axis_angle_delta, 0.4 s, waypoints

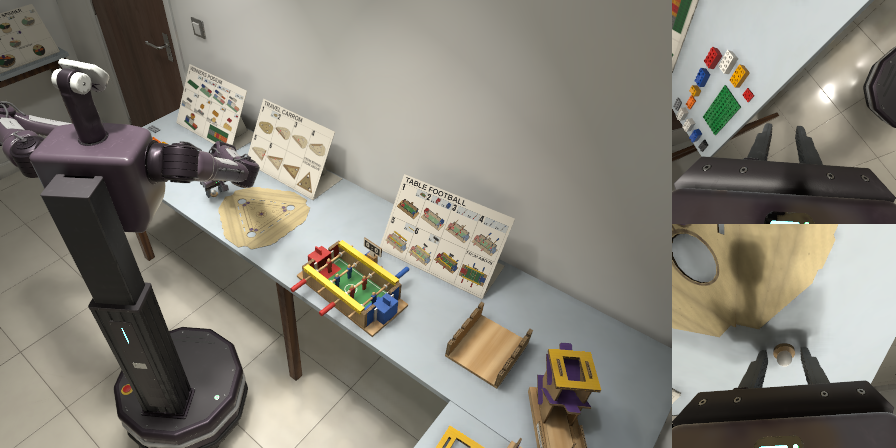R 580 -87 19, 25 26 -93, -72 70 0, 46. L 467 201 151, 42 -3 -91, -90 -13 -42, 33. Base. Camera -1117 -816 1446, 73 9 -68, 10 -99 -2

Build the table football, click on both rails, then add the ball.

right position: 0.0 0.0 0.0; rotation: -0.45 0.89 -0.06 0.1; gripper: 0.0
left position: 0.0 0.0 0.0; rotation: 1.00 0.09 0.01 0.1
base: 0.0 0.0 0.0
